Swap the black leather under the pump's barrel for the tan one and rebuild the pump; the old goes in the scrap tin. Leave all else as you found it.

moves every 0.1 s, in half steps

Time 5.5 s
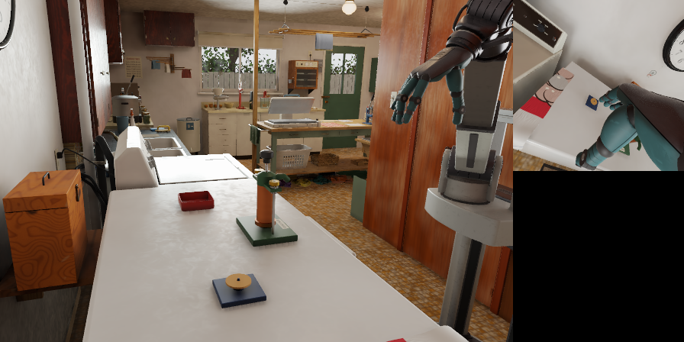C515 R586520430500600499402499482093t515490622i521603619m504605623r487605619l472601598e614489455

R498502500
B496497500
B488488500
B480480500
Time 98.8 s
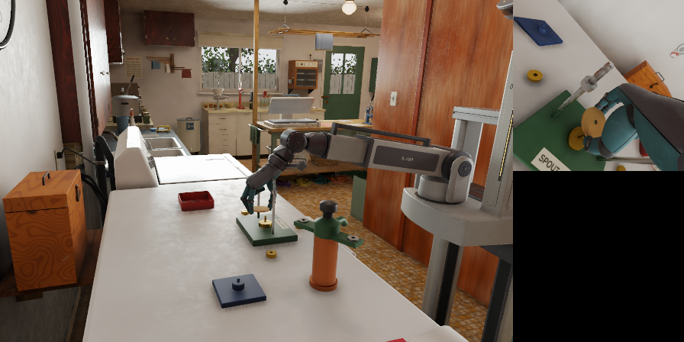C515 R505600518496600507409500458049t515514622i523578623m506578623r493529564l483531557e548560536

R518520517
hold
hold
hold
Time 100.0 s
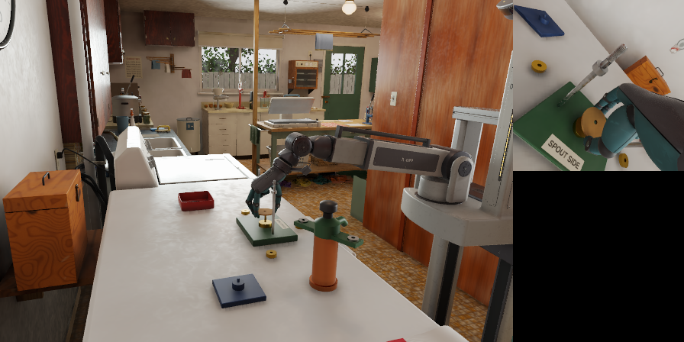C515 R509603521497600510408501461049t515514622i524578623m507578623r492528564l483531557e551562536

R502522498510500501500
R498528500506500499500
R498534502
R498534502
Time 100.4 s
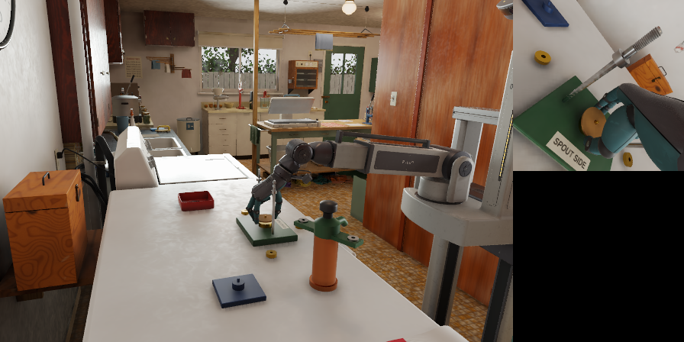C515 R509608521497599515408503461049t515514622i524578623m507578623r492528564l483531557e551566534

R498524502
hold
hold
Rt501511498i500494499m499494499r500500499
Rt500504500i500498500m500498500
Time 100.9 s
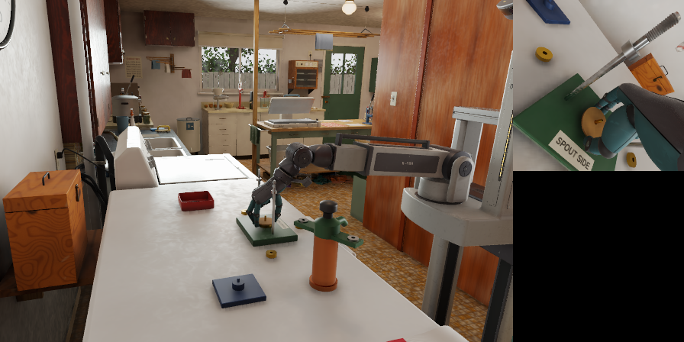C515 R509611521497599515408503461049t515514622i524578623m506578623r492528564l483531557e552568534

Rt500499500i500501500m500501500r499500500l499500500
Rr499500500l499500500
Rt500499500i500501500m500501500r500500499l501500500
Ri500501500m500501500r501500500l501500500
Rt500497500i500503500m500503500
R498500500t500494500i500508500m500506500r500500503l500500502
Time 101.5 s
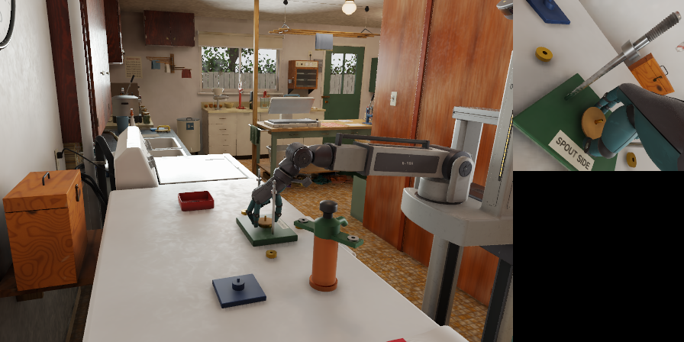C515 R509611521497599515408503461054t515512622i524580623m506581623r493528564l483530556e551568534

R496484500t500493500i500509500m500508500r499499505l500500508
R496468500500502500500t500496500r499502509l500500507
R494466501496510500500r499501506l500501509
R492474499494518501500r500501504
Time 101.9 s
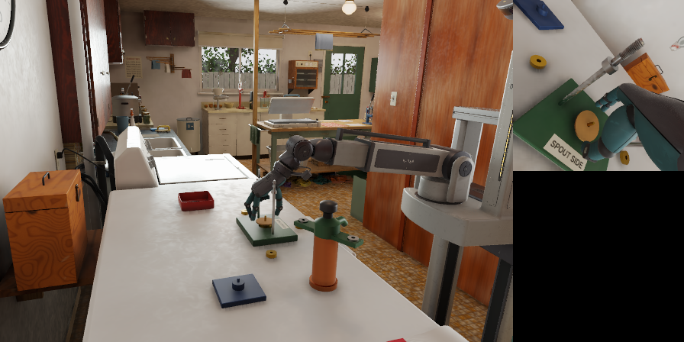C515 R509605521497599513406502465068t515506622i524589623m507589623r492529573l482531565e551563534

R490476499494526501500r500501503l500501505
R490480499492528501500t500503500m500498500r500502504l500502505
R492488499492524501500t500507500i500497500m500495500
R494496499496518500500t500510500i500493500m500491500
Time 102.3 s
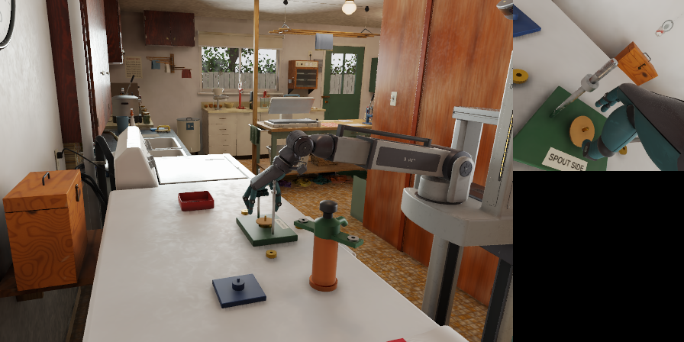C515 R508601520499600508401500483062t515510622i524587623m507586623r492531578l482532570e551560532

Rt500510500i500490500m500490500
R496502500t500508500i500490500m500495500
Ri500496500m500496500
Rt500497500m500499500
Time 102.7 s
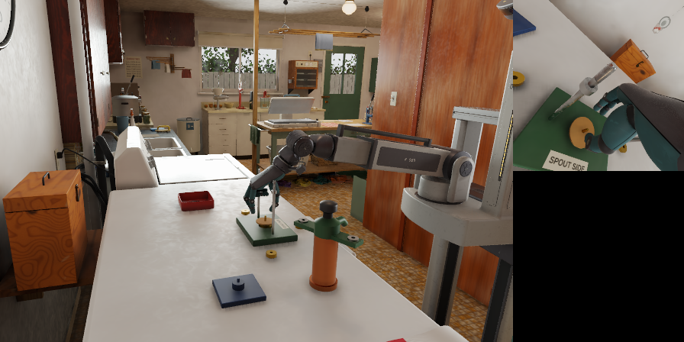C515 R507601520499600508401500485044t515519622i524578623m506578623r492532578l482533570e551560531

Rt500498499i499497500m500495499r500499498l500500499
Rt500496500i500498500m500499500r500500499l500500501 B497500500
Rt500502500l500500501 B486498500
Rt500503500i500498500m500499500 B470495501
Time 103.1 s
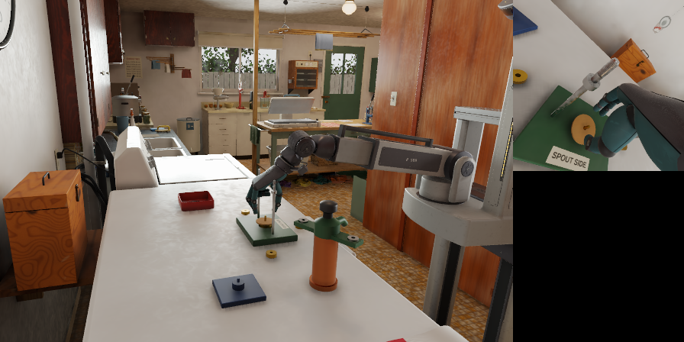C515 R510601521499600508401501485045t515516622i524576623m506576623r492532578l482532570e553560531

Rt501510498i499495499m500496499r500499497l501500498 B455493501
Rt500502500i500501500m500501500r499500500l501500500 B448493501
Ri500502500m500502500l500500501 B447493501
Rr500500501 B452493501
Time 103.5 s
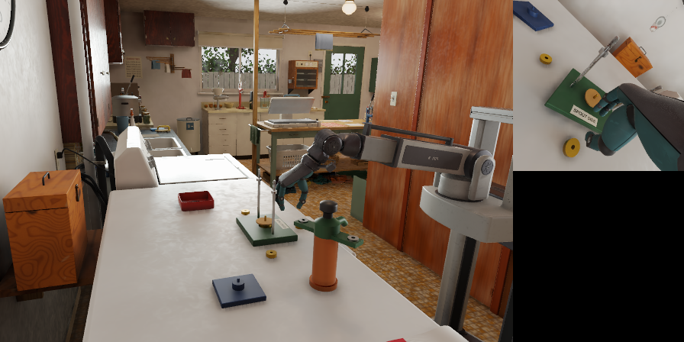C515 R530600527499600508401500485040t515521622i524575623m506576623r491531578l482532570e572560538

B463495500
B479497500
hold
hold
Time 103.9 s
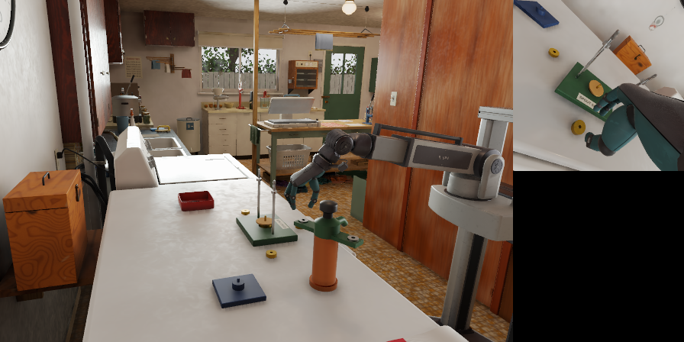C515 R539601530499600508401500485042t515519622i524576623m506576623r491531578l481532571e581560541

hold
hold
hold
hold
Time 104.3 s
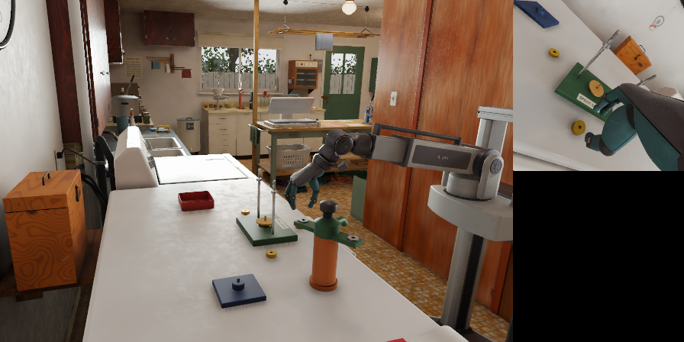C515 R539601530499600508401500485042t515519622i524576623m506576623r491531578l481532571e582560541

hold
R496522502
R494538504
R494540504
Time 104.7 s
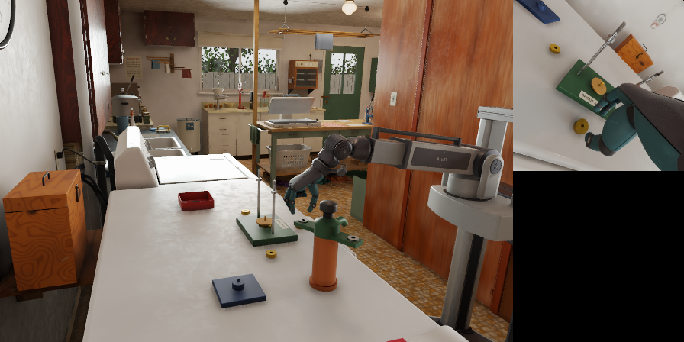C515 R538605530499600508401500485042t515519622i524576623m506576623r491531578l481532571e582563541

R494534502
R496522502
hold
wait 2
R498502500
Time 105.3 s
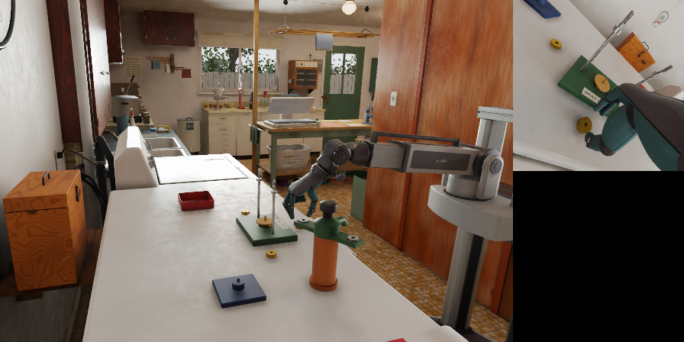C515 R538609531499600508401500485042t515519622i524576623m506576623r491531578l481532571e581567542

hold
hold
R498520498498502500500
R498536498t500503500i500499500m500499500
R498538498t500506500i500495500m500495500
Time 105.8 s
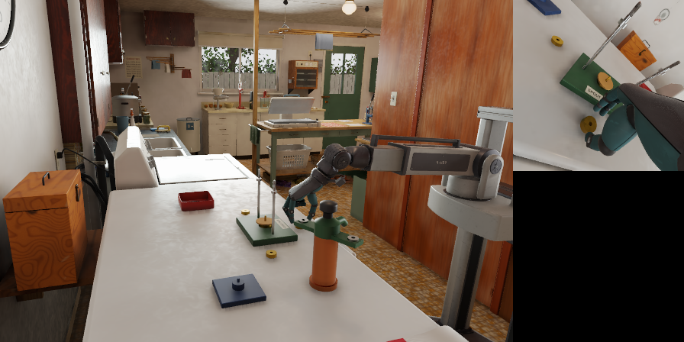C515 R538613530499600507401500486040t515521622i524575623m506576623r491531578l481532571e582570541

R498534498t500510500i500492500m500492500
R498520500t500505500i500490500m500490500
Rt500499500i500495500m500496500
R498504502i500497500m500498500
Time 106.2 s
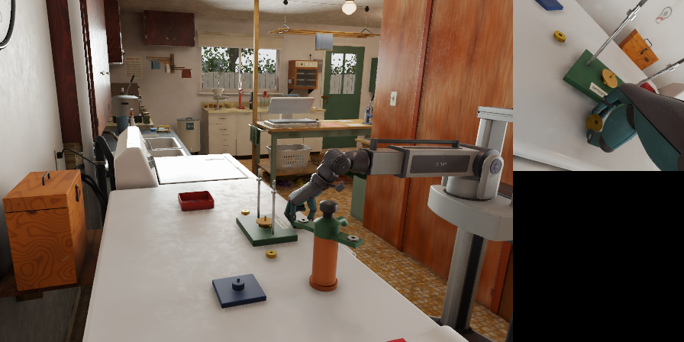C515 R538616530499600507401500486028t515525622i524567623m506568623r491531578l481532571e582573541

Rt501508498r500500499l501500499
Rt501515496i499495499m500495498r500499496l501499497
Rt502519494i499493498m499493497l502499496
R498500500t501516495i499491498m499492497r500499496l502499496
